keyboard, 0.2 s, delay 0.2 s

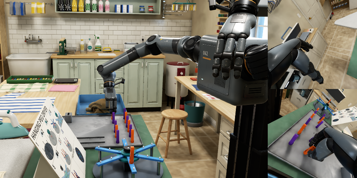R -112 547 1651, 0 100 0, 14 0 -99, 14, tips 17 32 123, 25 63 124, 6 64 124, -13 40 66. L 228 124 719, 1 100 0, 47 0 88, 96, tips 17 13 122, 29 -106 123, 6 -107 125, -18 -107 121. Base. Camera 605, 0 24 97, 100 -2 0

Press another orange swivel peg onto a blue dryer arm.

R> z6 thumb 0 -1 0
